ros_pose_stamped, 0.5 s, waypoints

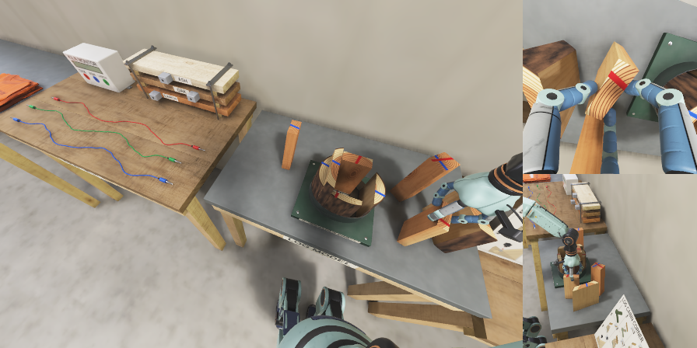R 332 -194 962, 0 0 -100, 43 90 0, 39, tips 0 -27 148, 24 14 147, -24 14 147. Base. Camera 47 226 1417, 54 12 -83, 22 -97 0
pose: {position: {x: 0.3316, y: -0.1939, z: 0.9618}, orientation: {x: 0.221, y: 0.975, z: -0.001, w: 0.001}}
gripper: {position: 0.0395}
thumb: {thumb_x: 0.0000, thumb_y: -0.0268, thumb_z: 0.1479}
index: {index_x: 0.0242, index_y: 0.0143, index_z: 0.1468}
middle: {middle_x: -0.0245, middle_y: 0.0142, middle_z: 0.1465}
base: {forward: 0.0000, left: 0.0000, turn_left: 0.000}

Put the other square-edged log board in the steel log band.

gripper: {position: 0.0209}
thumb: {thumb_x: 0.0000, thumb_y: -0.0027, thumb_z: 0.1411}
index: {index_x: 0.0216, index_y: 0.0095, index_z: 0.1452}
middle: {middle_x: -0.0208, middle_y: 0.0097, middle_z: 0.1459}
